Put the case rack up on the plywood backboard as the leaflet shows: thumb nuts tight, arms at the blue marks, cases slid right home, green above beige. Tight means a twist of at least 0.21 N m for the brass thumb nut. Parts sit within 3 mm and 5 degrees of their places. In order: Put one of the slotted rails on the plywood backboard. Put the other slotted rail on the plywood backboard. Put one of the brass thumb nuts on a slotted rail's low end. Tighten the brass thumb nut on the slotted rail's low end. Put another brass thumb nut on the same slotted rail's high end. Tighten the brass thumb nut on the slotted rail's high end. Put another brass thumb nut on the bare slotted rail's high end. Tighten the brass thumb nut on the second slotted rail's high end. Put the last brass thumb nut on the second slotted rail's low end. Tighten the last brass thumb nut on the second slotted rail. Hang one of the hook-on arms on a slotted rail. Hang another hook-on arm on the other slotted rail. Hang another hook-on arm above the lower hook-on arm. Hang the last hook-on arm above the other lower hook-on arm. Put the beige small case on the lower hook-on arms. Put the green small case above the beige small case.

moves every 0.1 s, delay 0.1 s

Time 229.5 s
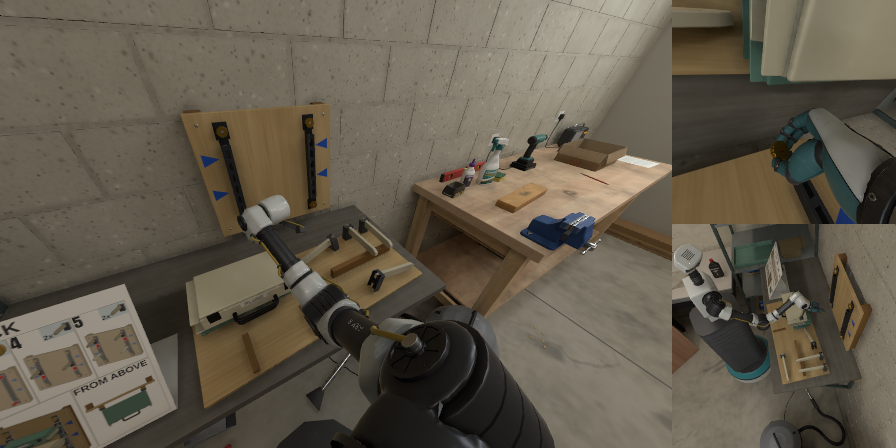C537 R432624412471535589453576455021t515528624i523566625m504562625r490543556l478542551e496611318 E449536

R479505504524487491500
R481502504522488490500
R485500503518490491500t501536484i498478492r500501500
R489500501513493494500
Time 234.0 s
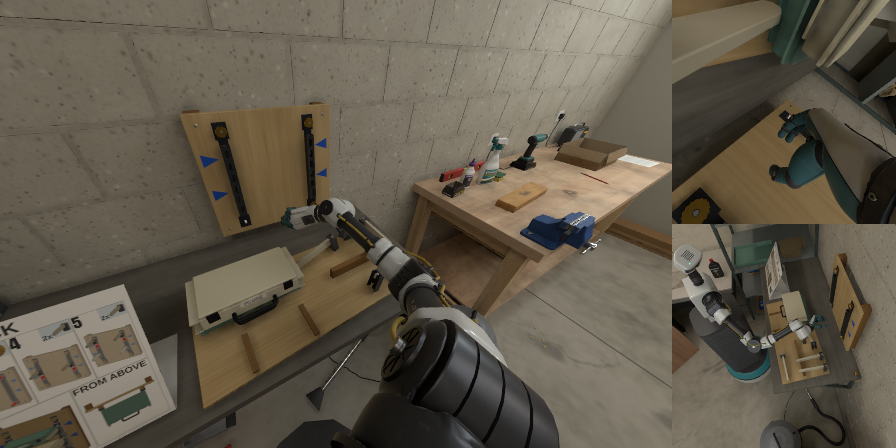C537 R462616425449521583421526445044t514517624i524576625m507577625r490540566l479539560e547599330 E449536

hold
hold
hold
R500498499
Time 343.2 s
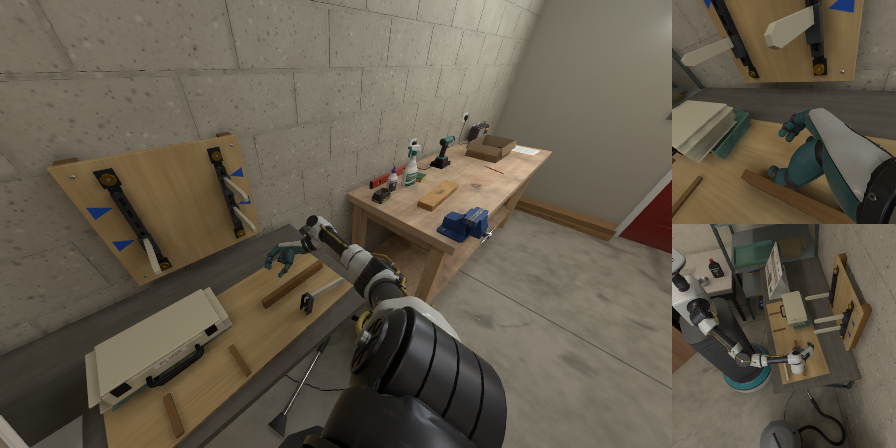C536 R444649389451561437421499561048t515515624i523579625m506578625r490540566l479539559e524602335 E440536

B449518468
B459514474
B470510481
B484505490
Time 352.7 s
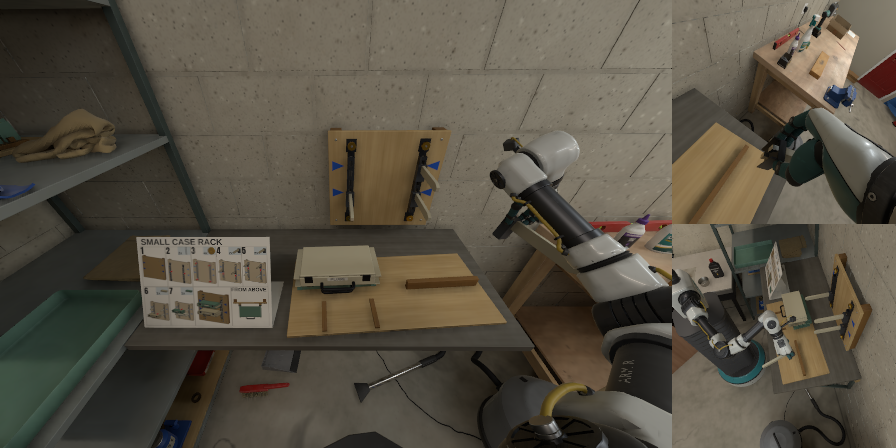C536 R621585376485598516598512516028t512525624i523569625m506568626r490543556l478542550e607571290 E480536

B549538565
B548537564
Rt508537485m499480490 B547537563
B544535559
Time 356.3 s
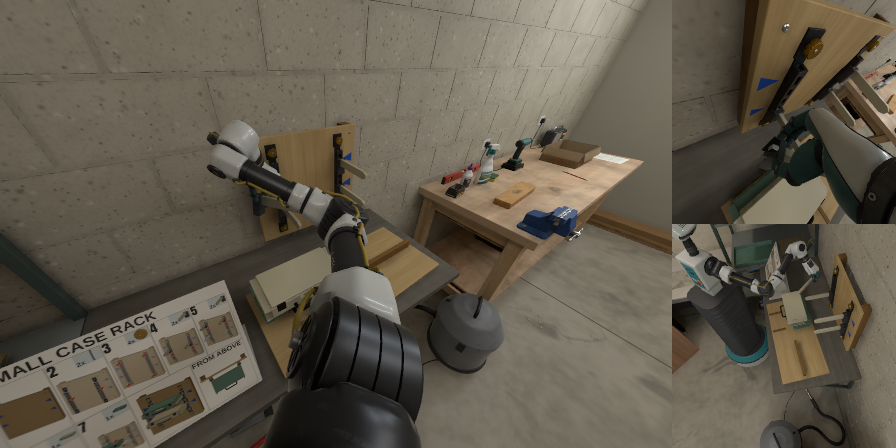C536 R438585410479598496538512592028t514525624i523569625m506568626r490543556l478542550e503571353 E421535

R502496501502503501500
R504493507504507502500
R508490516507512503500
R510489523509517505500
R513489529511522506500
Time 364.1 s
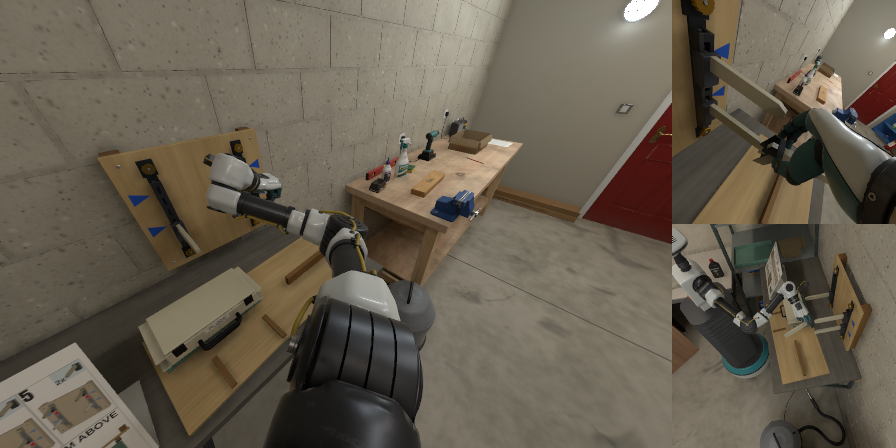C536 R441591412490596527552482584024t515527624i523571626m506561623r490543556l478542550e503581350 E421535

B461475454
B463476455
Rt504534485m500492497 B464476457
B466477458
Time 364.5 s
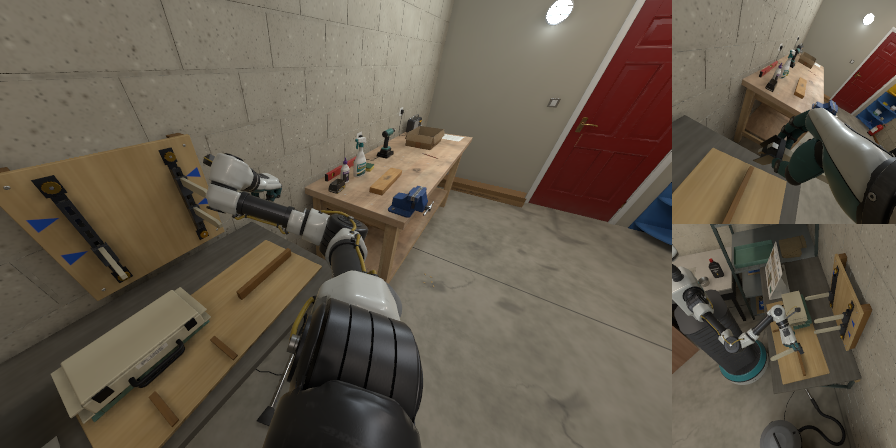C536 R441591412490596527552482584024t515527624i523571626m506561623r490543556l478542550e502581350 E421536

R500498499 B468479462
B471481465
B474482468
B479485473
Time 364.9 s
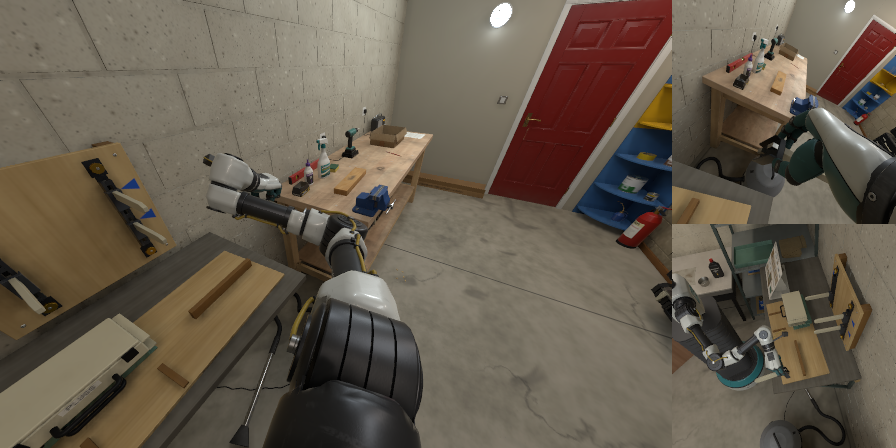C536 R441591412490596527552482584024t515527623i523571626m506562624r490543556l478542550e503581350 E421535

B481487477
B486491483
B490493488
B494496493
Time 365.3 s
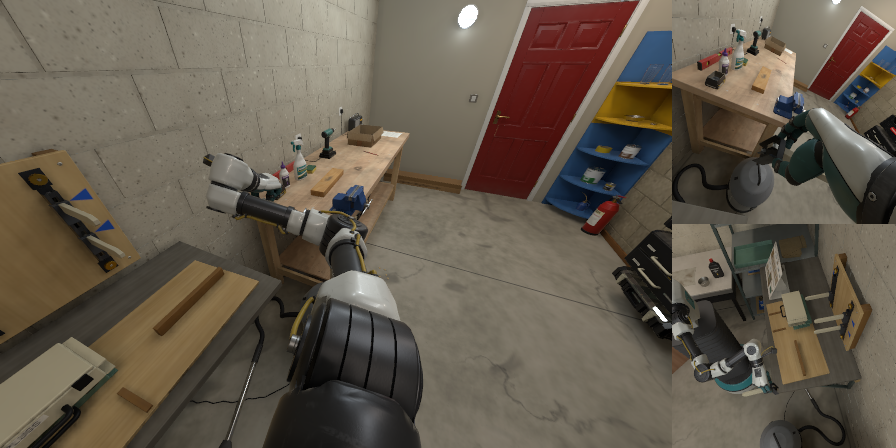C536 R441591412490596527552482584024t514527623i523571626m506562624r490543556l478542550e502581350 E421535

hold
hold
hold
Rt504534485i498472490m500493497
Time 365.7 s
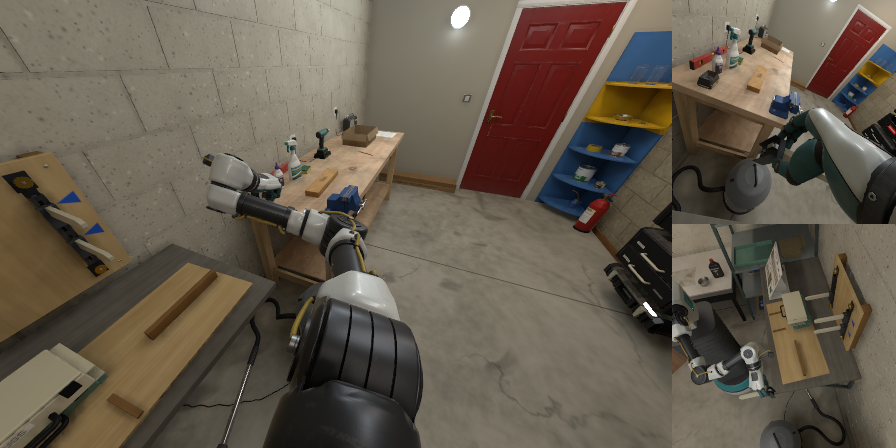C536 R441591412490596527552482584024t514527623i523571626m506562624r490543556l478542550e502581350 E421535

hold
hold
hold
hold
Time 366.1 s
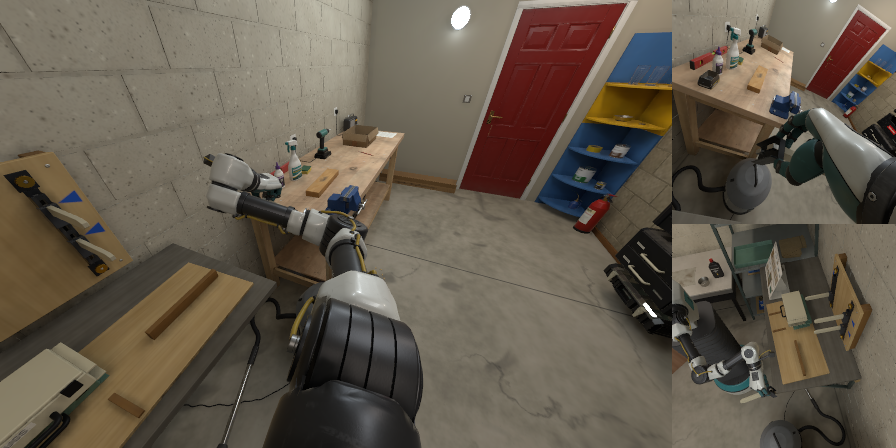C536 R441591413490596527552482584024t512528623i526570626m507563624r490543556l478542550e503581350 E421535

Rt509533486m499490496
hold
hold
E505500
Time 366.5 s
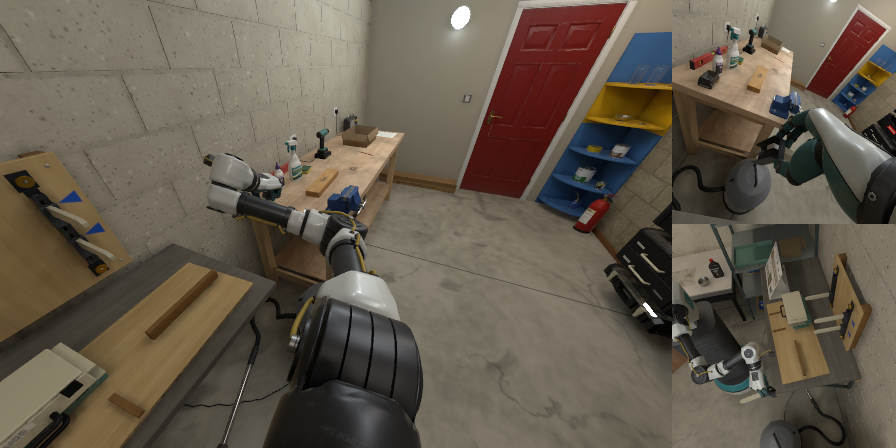C536 R441591412490596527552482584024t512528623i526570626m506563624r490543556l478542550e503581350 E421535

E524500
Rt509534485i494472489 E555500
E590500
E619500
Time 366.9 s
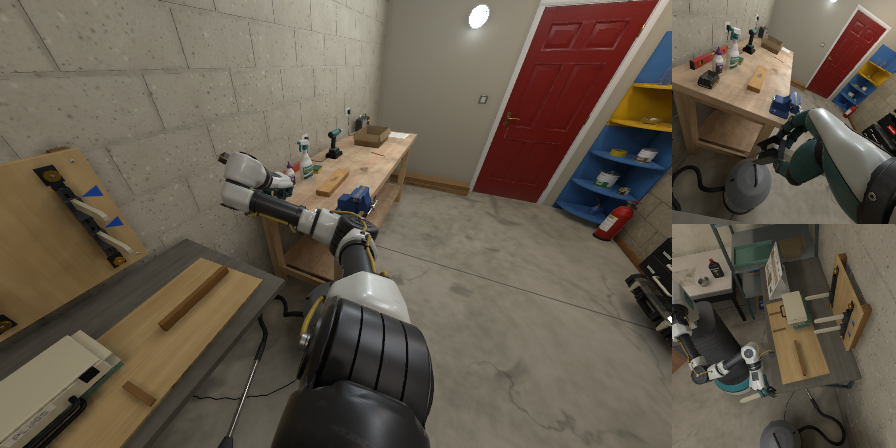C536 R457591417492596528558482579024t513528623i525571626m506563624r490543556l478542550e513581349 E426535

Ri498472490m500493497 E637500
E641500
E631500
Rt503535485m501495498 E607500
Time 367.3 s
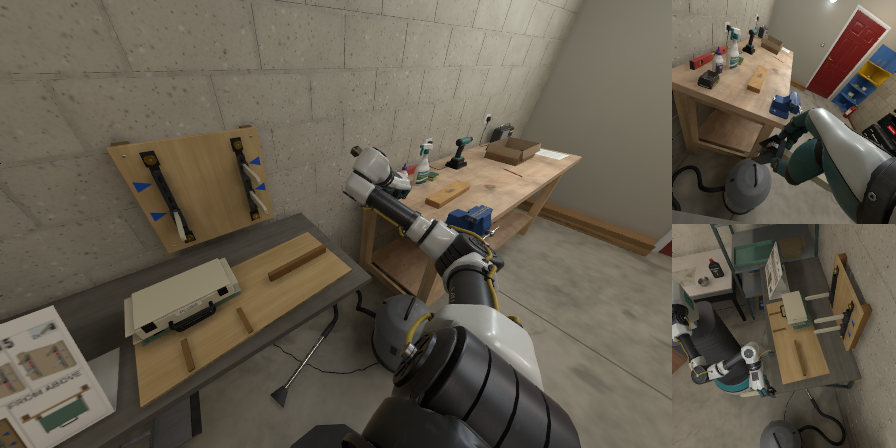C536 R558591412508596528591482538024t517527624i522571626m505561624r490543556l478542550e573581325 E457535

E573500
hold
hold
hold
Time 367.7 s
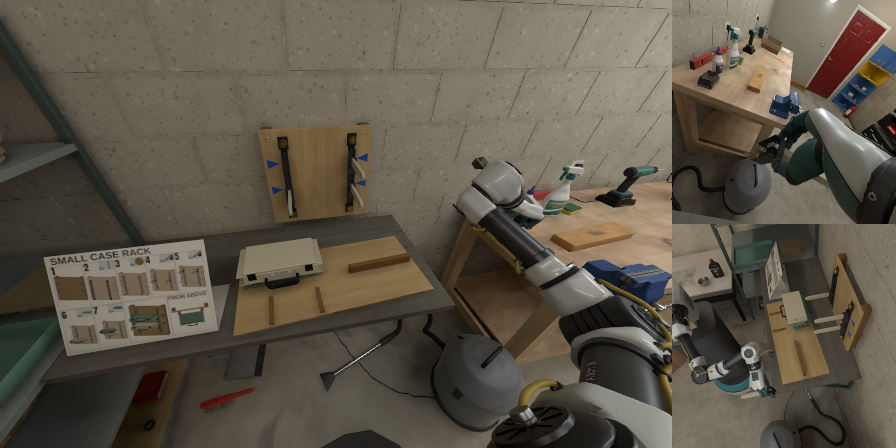C536 R622591377517596523598482502024t516527624i522571626m506561624r490543556l478542550e604581291 E478535

hold
hold
hold
R497498499500499500500
R489502502498495501500
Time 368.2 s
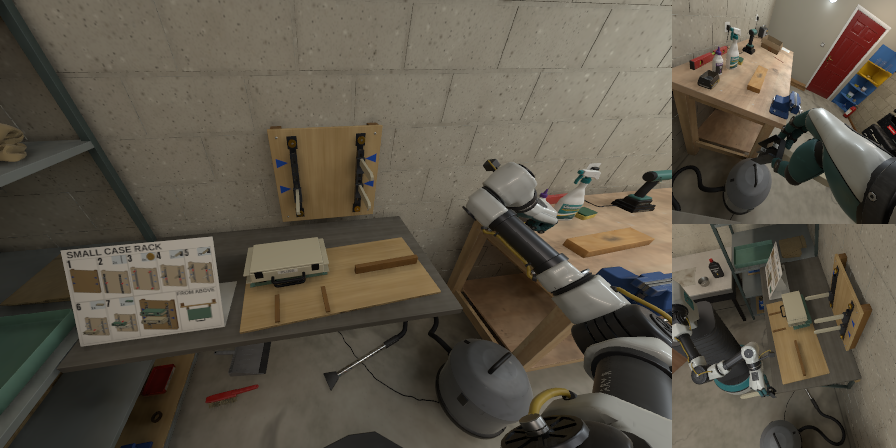C536 R625591375518596523598482500024t516527623i522571626m506561624r490543556l478542550e605581289 E479535

R480507504497489501500
R470514508495483503500
R465519509494478503500t503534485
R460524511494475505500
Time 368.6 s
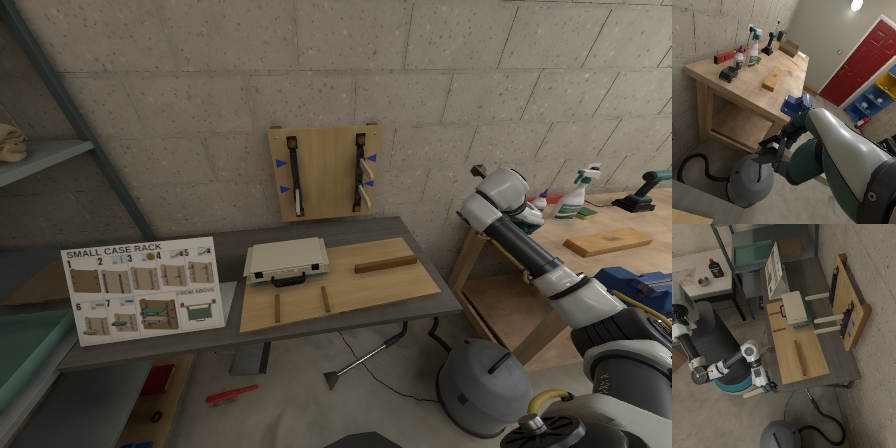C536 R616596377511597521597485518024t515527623i522571626m506562624r490543556l478542550e605582289 E479535

R458525511495473505500
R457526510495472506500
R457526509496472507500
R457526509497472507500
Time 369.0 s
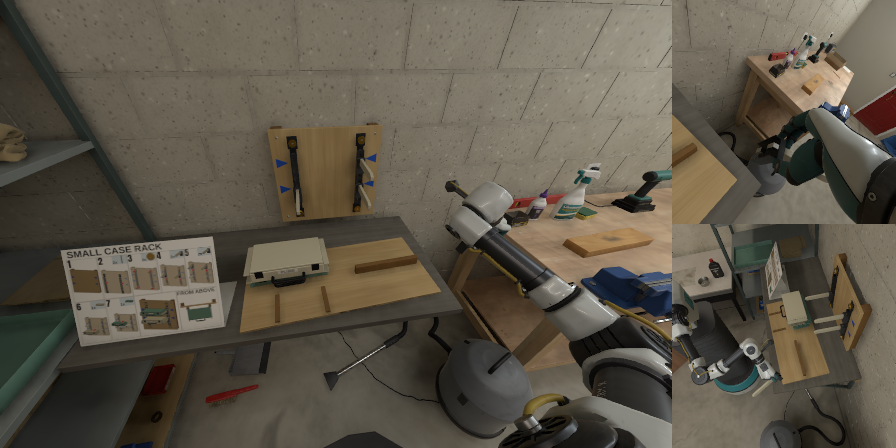C536 R600607381498599515584494553024t514528623i523571626m506562624r490543556l478542550e604585287 E479535

R457526508498472507500
R458526506499472507500
R459526505500472508500
R459526504501472508500
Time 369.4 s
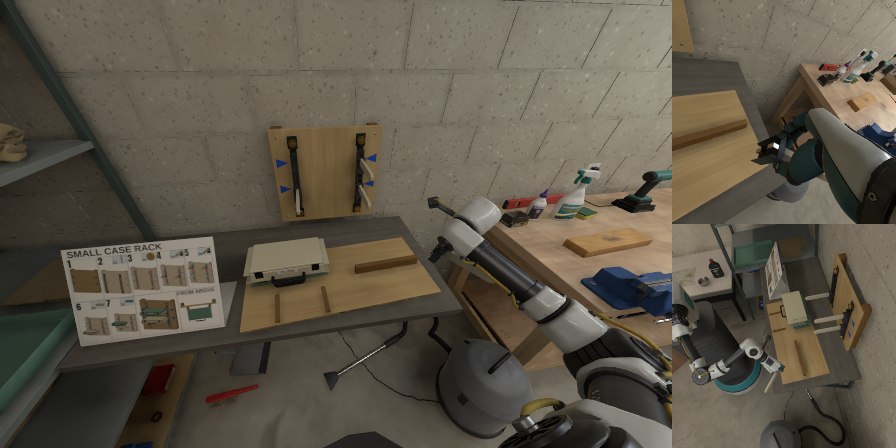C536 R583618384483598509558503582024t513528623i523571626m506562624r490543556l478542550e603590285 E479535

R460527503502473508500
R459527501504473509500
R460526500505473509500
R462525499506475509500
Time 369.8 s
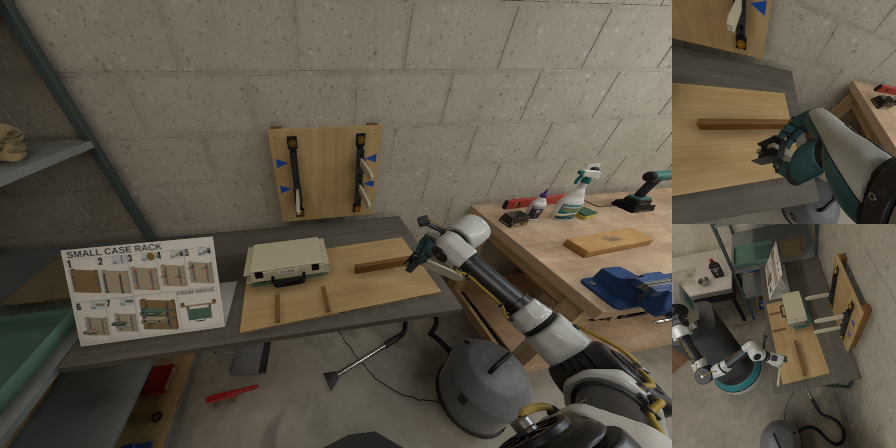C536 R566629385469595503523505597024t513528623i523571626m506562624r490543556l478542550e600597283 E479535

R466522499506479508500
R472518499506483507500
R479512499505488505500
R488506499503493503500
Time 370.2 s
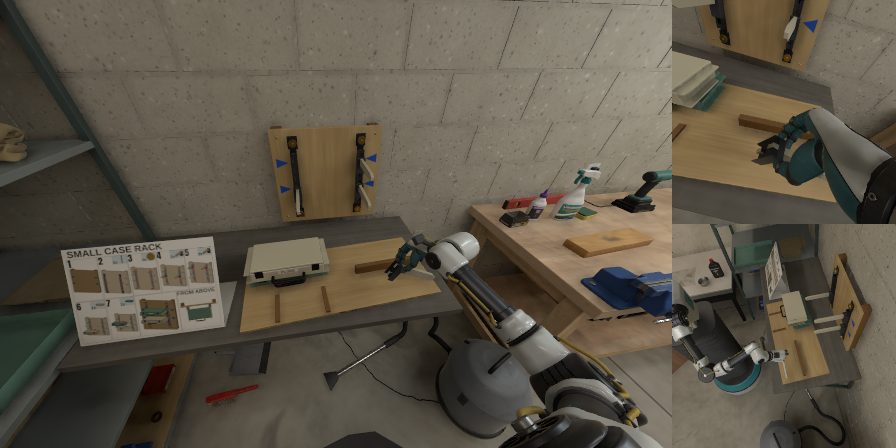C536 R553638384459591500494498600024t513528623i523571626m506562624r490543556l478542550e595605282 E479535

Rt507534485i498471489
hold
hold
R498504498500501494500
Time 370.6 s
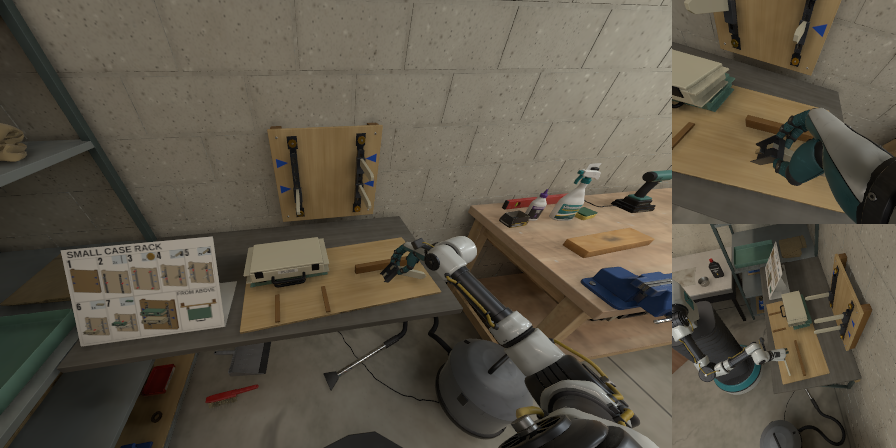C536 R551640384458591500491496599024t513528623i526570626m507563625r490543556l478542550e593606282 E479535

R497511498500501489500
R496516499499501485500
R497517500499501484500t509534486m499492497
R497516499499501485500
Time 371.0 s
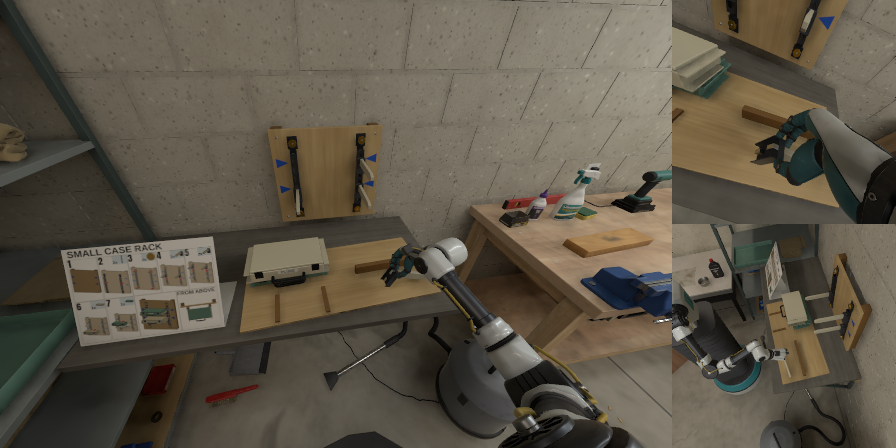C536 R551645384472596499491498600024t512528623i526570625m507563625r490543556l478542550e587612282 E479535

R498514498500501488500
R498507498500501492500
R499501499t510534485i494471488
hold
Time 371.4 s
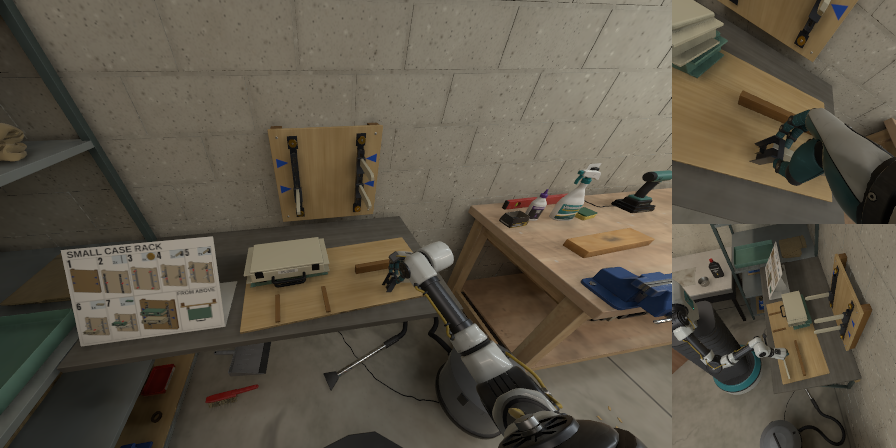C536 R551651384485599499493500600024t513528623i526570625m506563625r490543556l478542550e577619283 E479535

hold
hold
hold
R499500499
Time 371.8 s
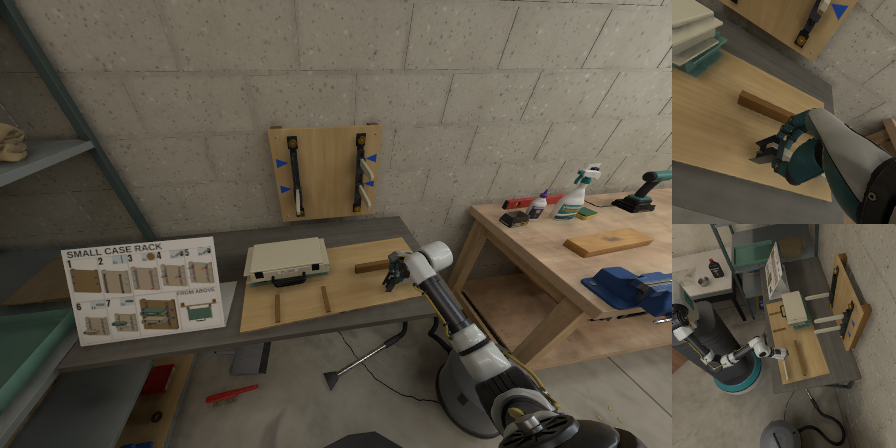C536 R551651384485599499493500600024t515527623i525571625m506562625r490543556l478542550e576619283 E479535

R499502499
R499504499
R500504499
R500505499
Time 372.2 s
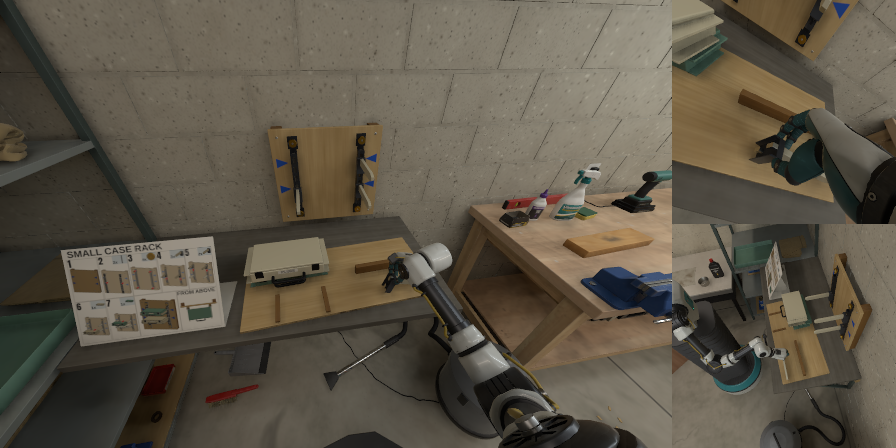C536 R551652384485599499493500600024t516527624i525571625m506562625r490543556l478542550e576620283 E479535

R499504499
R499504499m500494498
R499504499
R499498499
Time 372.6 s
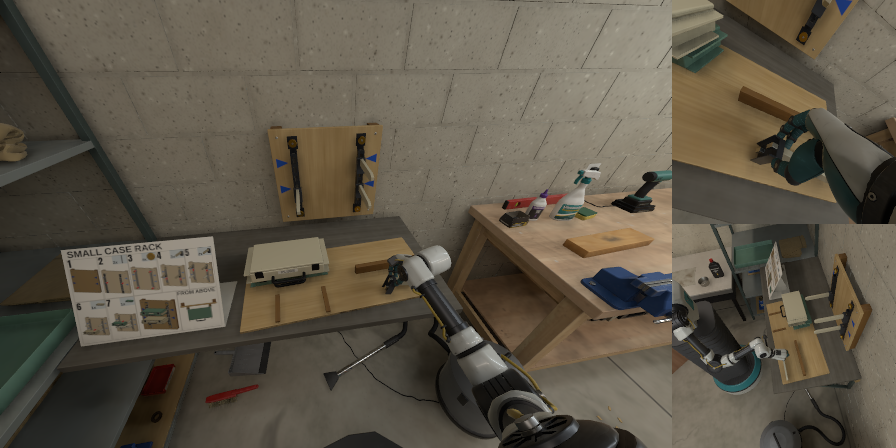C536 R551654384485599499493500600024t516527624i525570625m506562624r490543556l478542550e575620282 E479535

hold
hold
hold
hold
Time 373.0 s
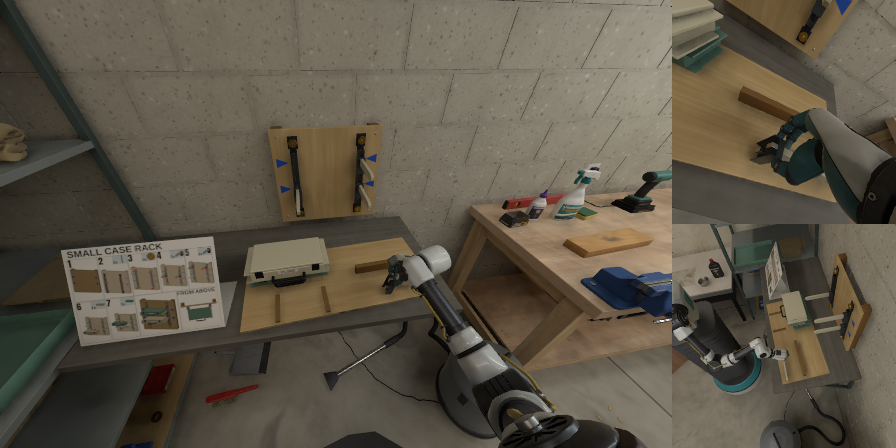C536 R551654384486599499493500600024t516527624i525571625m507562625r490543556l478542550e575620282 E479535

hold
R499498499t507534486i496475491m500495498
Rt503517495i497486496m500498499
Rt500499500i499500500m500501500
Rt500497500i500502500m500502500
Rt500496500i500504500m500504500
Rt500489500i500510500m500515500r500498502l500499502
Rt500489500i499511499m500518500r500499503l500498505
